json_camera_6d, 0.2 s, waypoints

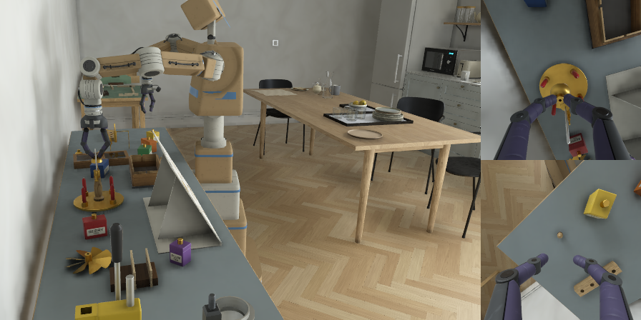R -523 -283 2443, -3 95 31, -42 27 -87, 39, tips 0 -28 146, 0 28 146. L -522 -22 1569, -3 95 30, 100 1 7, 8, tips 0 12 146, 0 -13 146. Base. Camera 653, 3 -95 -31
{"right": {"position": [-0.523, -0.283, 2.443], "rotation": [0.905, 0.161, -0.394, -0.424, 0.267, -0.865], "gripper": 0.039, "thumb": [0.000, -0.028, 0.146], "index": [0.000, 0.028, 0.146]}, "left": {"position": [-0.522, -0.022, 1.569], "rotation": [-0.064, -0.304, 0.951, 0.998, 0.008, 0.070], "gripper": 0.008, "thumb": [0.000, 0.012, 0.146], "index": [0.000, -0.013, 0.146]}, "base": [0.000, 0.000, 0.000]}

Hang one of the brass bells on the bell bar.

{"right": {"position": [-0.524, -0.283, 2.442], "rotation": [0.905, 0.161, -0.394, -0.424, 0.268, -0.865], "gripper": 0.039, "thumb": [0.000, -0.028, 0.146], "index": [0.000, 0.028, 0.146]}, "left": {"position": [-0.522, -0.013, 1.571], "rotation": [-0.064, -0.312, 0.948, 0.998, 0.009, 0.070], "gripper": 0.000, "thumb": [0.000, 0.004, 0.143], "index": [0.000, -0.002, 0.142]}, "base": [0.000, 0.000, 0.000]}
